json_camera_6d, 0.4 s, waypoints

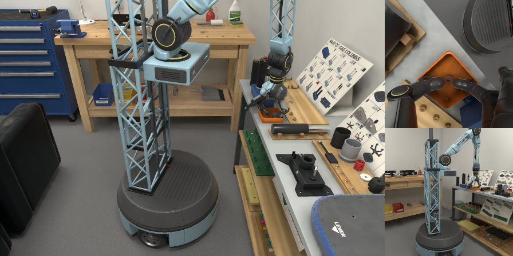R 372 -62 1325, 0 84 55, -72 -38 58, 18, tips 0 -22 158, 30 114 165, 0 19 160, -30 115 165. Base. Camera 1450, 1 -84 -55
{"arm": {"position": [0.372, -0.062, 1.325], "rotation": [-0.691, 0.394, -0.606, -0.723, -0.380, 0.577], "gripper": 0.018, "thumb": [0.000, -0.022, 0.158], "index": [0.030, 0.114, 0.165], "middle": [0.000, 0.019, 0.160], "ring": [-0.030, 0.115, 0.165]}, "base": [0.000, 0.000, 0.000]}

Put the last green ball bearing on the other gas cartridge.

{"arm": {"position": [0.382, -0.177, 1.271], "rotation": [-0.686, 0.393, -0.612, -0.727, -0.396, 0.561], "gripper": 0.019, "thumb": [0.000, -0.023, 0.158], "index": [0.030, 0.125, 0.157], "middle": [0.000, 0.020, 0.160], "ring": [-0.030, 0.125, 0.157]}, "base": [0.000, 0.000, 0.000]}
